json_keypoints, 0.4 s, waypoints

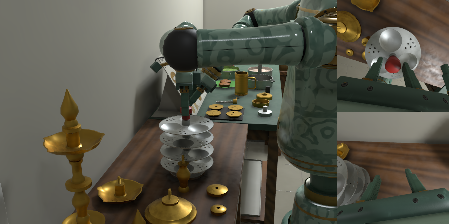R 454 -170 165, 60 22 -77, 34 -94 0, 60. L 416 29 211, 0 0 -100, 15 -99 0, 48. Base. Camera 186 1117 593, 24 -91 -33, -97 -24 -4
{"right": {"points": [382.4, -196.2, 257.8, 441.0, -132.4, 165.5, 468.0, -208.1, 165.3]}, "left": {"points": [416.3, 29.2, 330.5, 421.5, -4.8, 210.6, 411.2, 62.7, 210.5]}, "base": [0.0, 0.0, 0.000]}

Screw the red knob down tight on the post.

{"right": {"points": [382.4, -196.3, 257.9, 441.0, -132.5, 165.6, 468.0, -208.2, 165.4]}, "left": {"points": [415.8, 28.3, 330.7, 445.3, 11.0, 210.7, 386.6, 45.9, 210.7]}, "base": [-0.1, -0.1, 0.000]}
